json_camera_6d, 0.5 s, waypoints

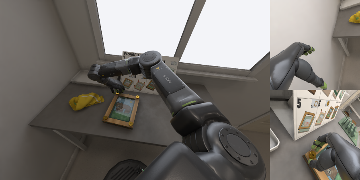R -131 15 669, -5 71 71, 96 -16 24, 31, tips 14 24 125, 24 70 125, 6 70 125, -10 40 66, -22 39 60. L -491 198 37, -6 71 71, 59 60 -55, 96, tips 15 12 123, 21 -106 124, 4 -106 125, -13 -107 122, -28 -104 102. Base. Head -36 41. Camera 542, 6 -71 -71
{"right": {"position": [-0.131, 0.015, 0.669], "rotation": [-0.284, -0.689, 0.667, 0.957, -0.165, 0.237], "gripper": 0.031, "thumb": [0.014, 0.024, 0.125], "index": [0.024, 0.070, 0.125], "middle": [0.006, 0.070, 0.125], "ring": [-0.010, 0.040, 0.066], "little": [-0.022, 0.039, 0.060]}, "left": {"position": [-0.491, 0.198, 0.037], "rotation": [0.808, -0.383, 0.448, 0.586, 0.596, -0.548], "gripper": 0.096, "thumb": [0.015, 0.012, 0.123], "index": [0.021, -0.106, 0.124], "middle": [0.004, -0.106, 0.125], "ring": [-0.013, -0.107, 0.122], "little": [-0.028, -0.104, 0.102]}, "base": [0.000, 0.000, 0.000], "head": [-0.630, 0.707]}

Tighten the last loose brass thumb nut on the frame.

{"right": {"position": [-0.092, -0.002, 0.648], "rotation": [-0.544, -0.617, 0.569, 0.837, -0.351, 0.419], "gripper": 0.031, "thumb": [0.015, 0.024, 0.125], "index": [0.024, 0.070, 0.125], "middle": [0.006, 0.070, 0.125], "ring": [-0.010, 0.040, 0.066], "little": [-0.022, 0.039, 0.060]}, "left": {"position": [-0.491, 0.198, 0.036], "rotation": [0.808, -0.382, 0.448, 0.586, 0.597, -0.548], "gripper": 0.096, "thumb": [0.015, 0.012, 0.123], "index": [0.021, -0.106, 0.124], "middle": [0.004, -0.106, 0.125], "ring": [-0.013, -0.107, 0.122], "little": [-0.028, -0.104, 0.102]}, "base": [0.000, 0.000, 0.000], "head": [-0.630, 0.707]}
